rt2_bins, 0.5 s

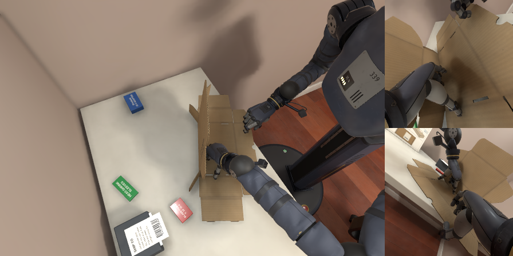R 348 -41 16, 37 19 -91, 80 43 41, 29, tips 16 16 107, 16 77 108, 6 44 74, -10 40 66, -21 39 60. L 523 77 11, 32 2 -95, -10 100 -1, 74, tips 15 14 122, 14 -106 123, 6 -43 74, -10 -40 66, -21 -39 60. Base. Camera 623 381 776, -4 -52 -85, -100 9 0

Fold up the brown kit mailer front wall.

0 130 127 128 128 128 128 178 128 128 128 128 128 128 128 128 128 128 128 128 128 128 128 128 128 128 128 128 128 57 127 133 126 128 128 128 128 128 128 128 128 128 128 128 128 128 128 128
